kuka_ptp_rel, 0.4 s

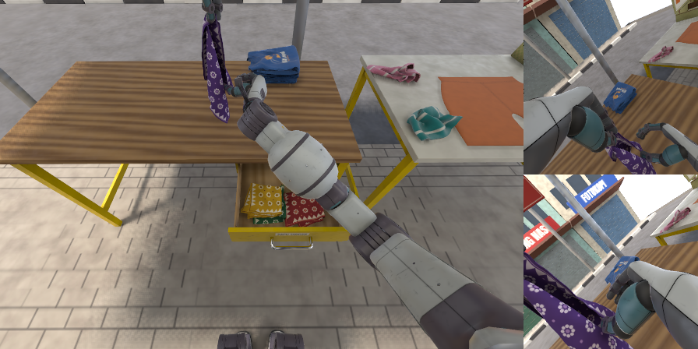R joints 58 14 -45 101 -18 -56 129, 854 91 994, 66 70 -28, 73 -69 -1, 38, tips 21 28 153, 30 87 155, 6 87 155. L joints 123 41 -82 90 78 -70 30, 849 126 1201, 0 0 -100, -93 37 0, 0, tips 18 -47 154, 28 -63 155, 6 -63 154. Torso joints 461. Base. Head 0 56. Camera 197 0 1407, 56 0 -83, 0 -100 0

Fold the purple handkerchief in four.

R: PTP_REL {A1 0.82, A2 -1.56, A3 -0.32, A4 -2.79, A5 -0.82, A6 1.05, A7 0.50}
R: GRIP(38.1)
L: PTP_REL {A1 -0.01, A2 -0.03, A3 -0.02, A4 0.05, A5 -0.04, A6 -0.02, A7 0.08}
